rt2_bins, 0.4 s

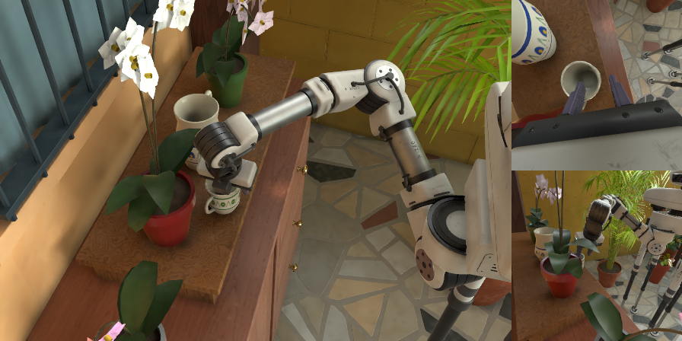R 690 -85 1112, -1 -40 -92, -100 8 -3, 44. Camera 463 645 1972, 16 -66 -73, -97 -24 0

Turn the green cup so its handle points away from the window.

0 128 118 104 128 128 128 153
